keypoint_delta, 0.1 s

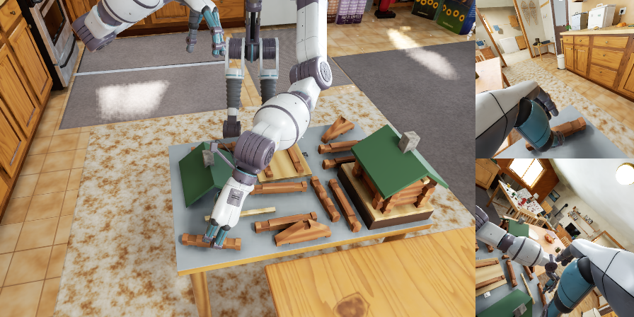R -94 400 857, 3 94 -34, 66 -28 -70, 119, tips 21 -14 152, 30 130 154, 6 130 155. L -72 746 495, -37 93 5, 11 -1 99, 36, tips 21 -29 153, 30 -86 154, 6 -86 154. Base. Camera 823, 0 69 72, 100 0 0

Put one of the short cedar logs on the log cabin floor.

R500500500t500500500i500500500 L500523499499500495501500504t501500499i500500500m500500500 B500500500
